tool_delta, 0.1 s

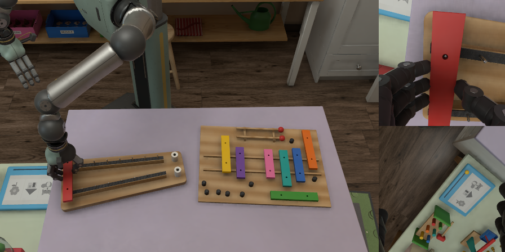R -610 1006 1046, 0 100 0, 68 0 -73, 126, tips 0 -75 145, 23 74 147, 0 74 147, -23 74 147. L -406 1134 699, -5 100 -1, 98 5 18, 25, tips 0 23 145, 23 -20 147, 0 -20 147, -23 -20 146. Base. Camera 1210, 0 79 62, 100 -1 0

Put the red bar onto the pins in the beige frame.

R500500500500500500500 L499501506500500500485t500487496i500507498m500506498r500507498 B500500500
